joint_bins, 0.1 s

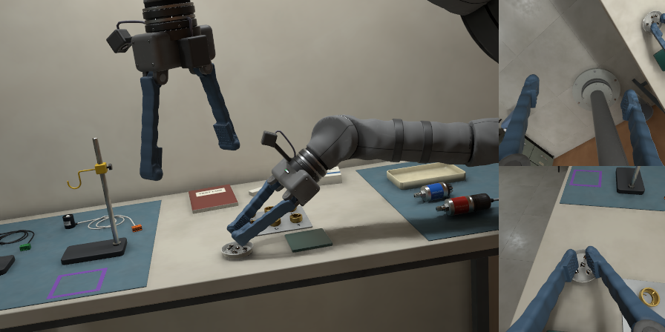R joints 42 2 -51 72 -140 55 -50, 618 192 840, 33 76 -57, 94 -31 13, 13. L joints -27 130 22 115 -84 79 -154, 444 354 1052, 0 0 -100, 21 -98 0, 124. Camera -190 692 1228, 80 -54 -27, -58 -80 -13

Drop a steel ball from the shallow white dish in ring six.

128 128 128 126 129 127 127 26 128 128 128 128 128 128 128 255
